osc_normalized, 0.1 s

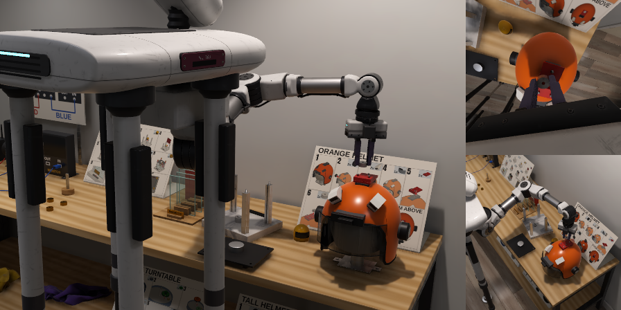R 684 -269 317, -1 0 -100, 59 -81 -1, 24. Base. Camera -840 -854 752, 80 55 -26, 57 -82 2

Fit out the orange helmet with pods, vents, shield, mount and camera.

[0.017, -0.034, 0.004, 0.000, 0.000, 0.000, 1.00, 0.000, 0.000, 0.000]
